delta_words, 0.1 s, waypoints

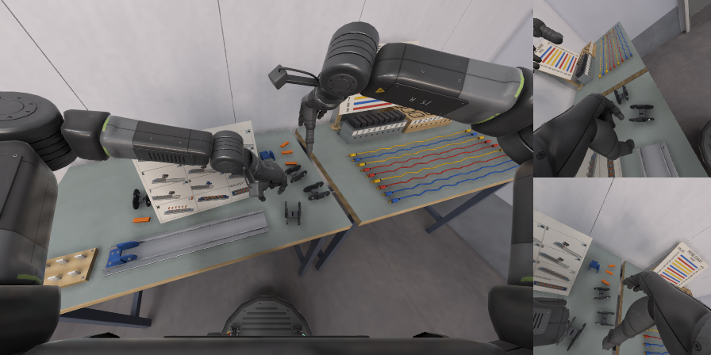R 105 279 407, 0 100 0, 0 0 100, 96, tips 15 -12 123, 21 106 124, 4 106 125, -13 107 122, -28 104 102. L 16 444 329, 0 100 0, -89 -1 -45, 26, tips 15 -18 124, 15 -75 126, 6 -44 74, -10 -40 66, -21 -39 59. Base. Head 0 48. Camera 624, 0 74 67, 100 0 0

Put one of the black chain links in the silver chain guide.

R right 0 tipaway 0 L right 46 down 39 away 24 cw 17 open 26t500519500i500480500m500500500r500500500l500500500 E505498
